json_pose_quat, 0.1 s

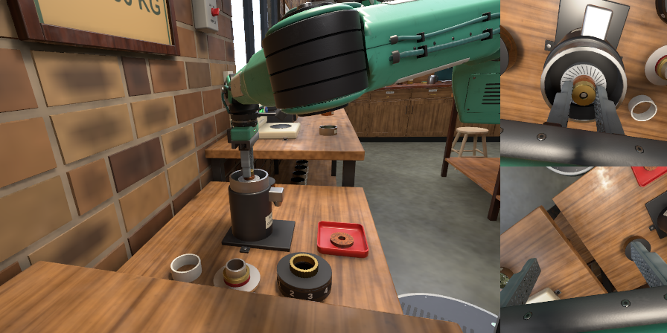R 424 19 467, 0 0 -100, 0 100 0, 110. L 547 375 194, 0 0 -100, -42 91 -1, 26. Camera 119 901 429, 59 -74 -32, -79 -61 -6
{"right": {"position": [0.424, 0.019, 0.467], "rotation": [0.001, 0.000, -1.000, 0.001], "gripper": 0.110}, "left": {"position": [0.547, 0.375, 0.194], "rotation": [0.002, -0.215, 0.977, -0.003], "gripper": 0.026}}

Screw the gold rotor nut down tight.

{"right": {"rotation": [0.001, 0.000, -1.000, 0.000]}, "left": {"position": [0.547, 0.375, 0.193], "rotation": [0.004, 0.024, 1.000, -0.002], "gripper": 0.000}}
